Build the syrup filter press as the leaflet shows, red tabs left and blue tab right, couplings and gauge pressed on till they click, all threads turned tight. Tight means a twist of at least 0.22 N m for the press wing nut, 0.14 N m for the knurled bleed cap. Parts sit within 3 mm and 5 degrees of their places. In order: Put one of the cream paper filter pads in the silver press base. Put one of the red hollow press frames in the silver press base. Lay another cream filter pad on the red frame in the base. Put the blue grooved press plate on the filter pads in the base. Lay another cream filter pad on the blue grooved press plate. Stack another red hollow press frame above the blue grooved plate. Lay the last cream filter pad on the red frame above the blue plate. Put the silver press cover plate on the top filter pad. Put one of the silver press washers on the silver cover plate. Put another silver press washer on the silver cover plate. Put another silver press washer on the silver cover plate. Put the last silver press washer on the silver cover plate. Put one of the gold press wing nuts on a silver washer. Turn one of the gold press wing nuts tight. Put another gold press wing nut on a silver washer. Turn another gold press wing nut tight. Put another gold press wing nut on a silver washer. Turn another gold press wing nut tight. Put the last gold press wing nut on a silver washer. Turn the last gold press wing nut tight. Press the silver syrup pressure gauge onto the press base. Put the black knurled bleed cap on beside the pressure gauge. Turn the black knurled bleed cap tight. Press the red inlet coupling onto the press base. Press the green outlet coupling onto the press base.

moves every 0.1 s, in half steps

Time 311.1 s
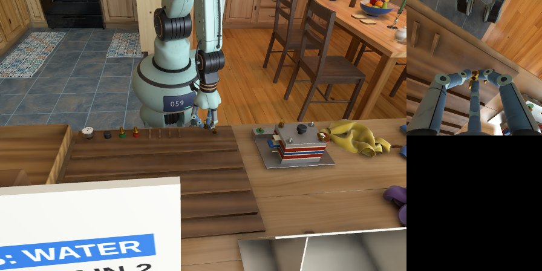C539 R510657462500600500599500512012t500486647i511507646m488509647e497513485

R571444462500496500500
R594450452502494501500t500509496i492495496m510491494
R602454447502494501500t500510495i491495495m511490493
R602456447501494498500i491494495
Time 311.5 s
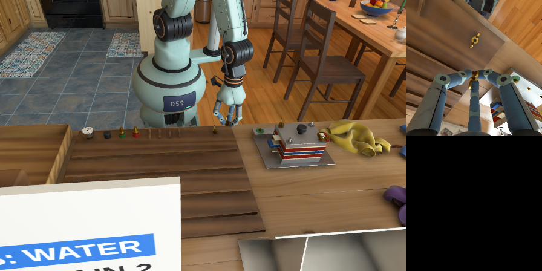C539 R530646452499600500599501516012t500486647i511507646m488508647e501511490

R603456446500494497500m511489493
R602456447498494499500
R602458447500496500500
R603460446501494498500
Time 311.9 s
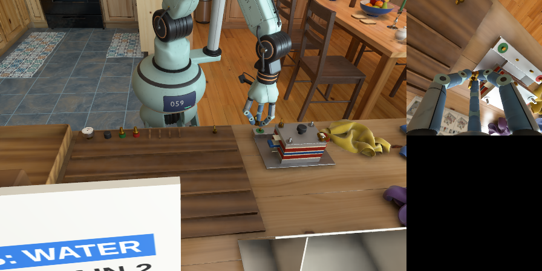C539 R553636440499600500598501520012t500486647i510506646m488508647e508515488

R601470445500494497500
R599484448500496497500
R583498456498496499500
R565512468498496499500i492495496
